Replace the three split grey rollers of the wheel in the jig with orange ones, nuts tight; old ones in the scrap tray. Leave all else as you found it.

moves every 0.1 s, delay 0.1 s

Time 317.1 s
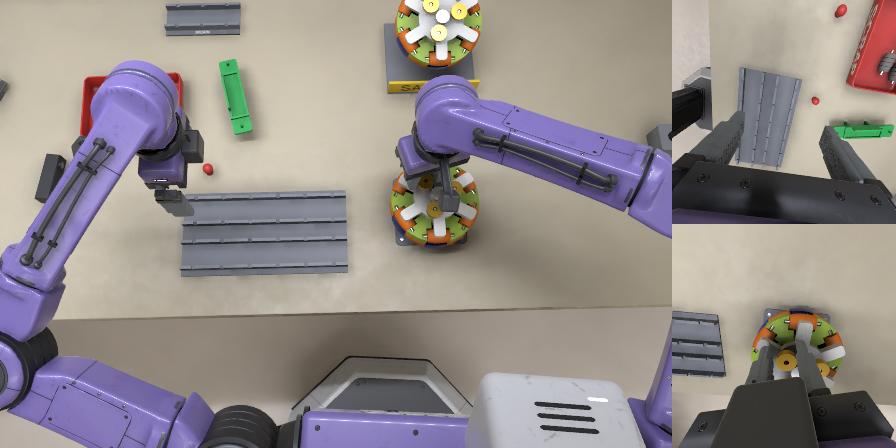C574 R530721330500600500594500534032e600650285 L442701323500600500497500600094e400677257

R497500497500437499500
R497500496500433499500e508525511
R498500495500432500500e508525510
R499500495500436500500e508525509
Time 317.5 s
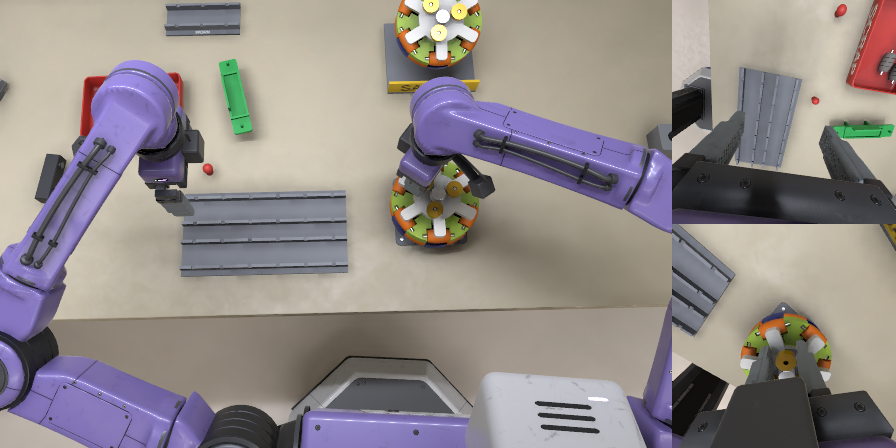C574 R529721329500600500550500587032e602657289 L442701323500600500497500600094e400677257

R500500497500456500500
R500500498500481500489
R500500501500517500500
R500500503500544500500e495484495
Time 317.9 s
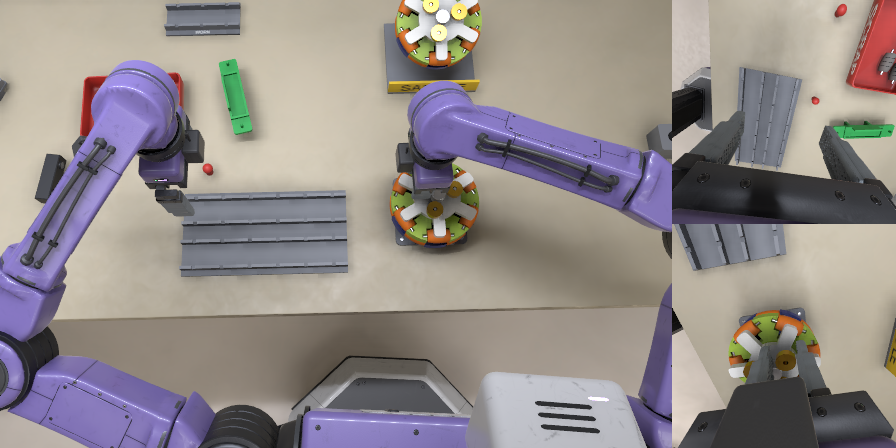C574 R529721328500600500493500600027e604664291 L442701323500600500497500600094e400677257

R501500504500562500500
R502500504500567500500e492477491
R503500504500569500500e492477490
R504500503500566500500e492479490
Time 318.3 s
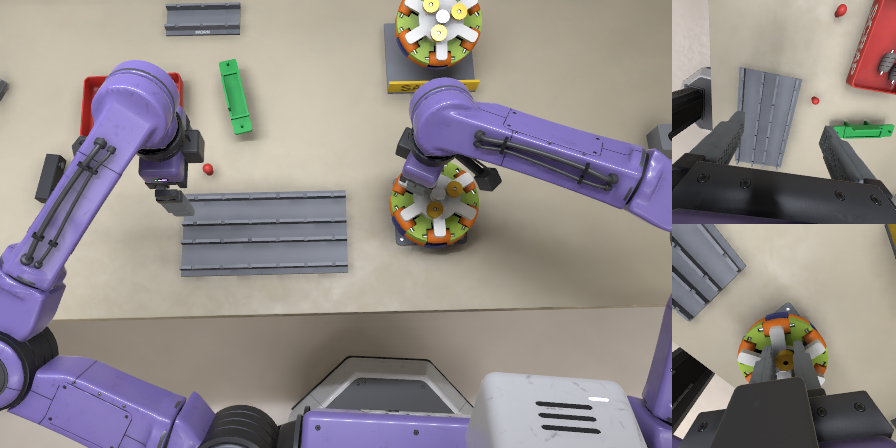C574 R529721329500600500553500585025e602657289 L442701323500600500497500600094e400677257

R503500502500553500500
R503500501500538500500
R502500500500527500500
R502500500500523500500
